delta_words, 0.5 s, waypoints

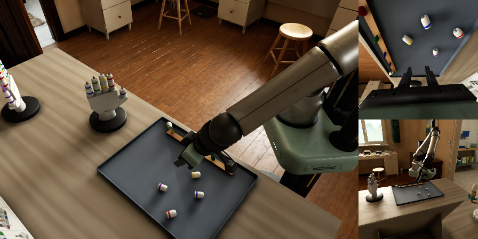R 13 637 474, -43 86 28, -54 0 -84, 34. Base. Camera 743, 0 71 70, 100 -1 0

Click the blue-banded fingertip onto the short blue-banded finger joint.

R right 53 down 35 near 69 tipaway 4 ccw 27 tipleft 13 B500500500
